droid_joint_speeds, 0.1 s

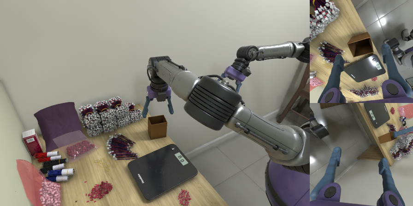R joints 106 9 -95 84 -51 53 -70, 441 147 158, -15 66 -74, 73 58 36, 100. L joints -34 130 25 87 124 -78 -3, 498 450 130, 0 0 -100, -28 -96 0, 100. Torso joints 38. Camera -54 796 649, 70 -41 -59, -50 -87 2

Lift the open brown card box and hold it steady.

[-0.04, 0.01, -0.02, 0.03, -0.04, -0.04, -0.01, 0.00, -0.01, 0.00, -0.03, 0.02, 0.00, 0.05, 0.01, 0.00, 0.009]
